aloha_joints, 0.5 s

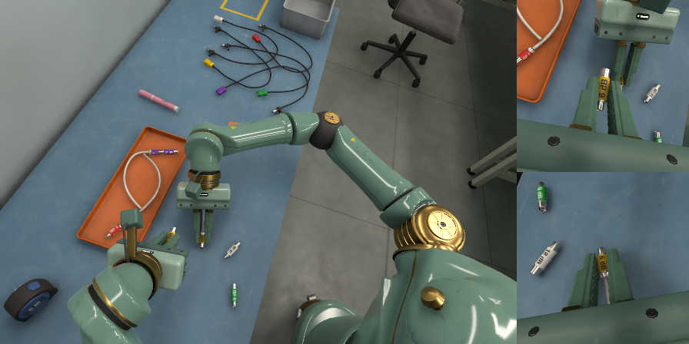R joints 109 43 -83 82 -77 93 -101, 603 -127 21, -24 70 -68, 94 33 0, 12. L joints 129 14 -92 70 -74 74 -50, 648 -70 124, 2 -65 -76, -99 -12 8, 12. Torso joints 87. Camera 528 77 706, 1 -52 -86, -95 -28 16
[2.255, 0.240, -1.604, 1.218, -1.295, 1.288, -0.869, 0.11, 1.908, 0.744, -1.443, 1.436, -1.337, 1.627, -1.764, 0.11, 0.087]

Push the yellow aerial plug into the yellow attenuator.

[2.255, 0.240, -1.604, 1.217, -1.295, 1.289, -0.869, 0.00, 2.017, 0.722, -1.417, 1.385, -1.339, 1.734, -1.734, 0.00, 0.087]
